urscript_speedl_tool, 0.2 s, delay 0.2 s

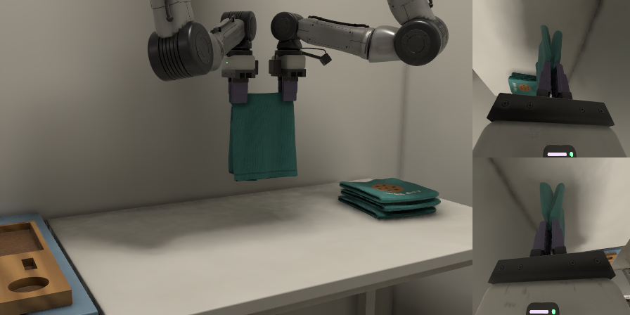R 132 91 1397, 0 100 0, 37 0 -93, 7. L 5 92 1346, 0 100 0, -37 0 93, 7. Base. Camera 385, 0 18 98, 100 0 0

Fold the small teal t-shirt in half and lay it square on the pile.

speedl(in_tool([0.000, 0.000, 0.000, 0.00, 0.00, 0.00]), a=5) # right
rq_move(242) # right
speedl(in_tool([0.000, 0.000, 0.000, 0.00, 0.00, 0.00]), a=5) # left
rq_move(244) # left
set_base([0.010, -0.177, 0.00])
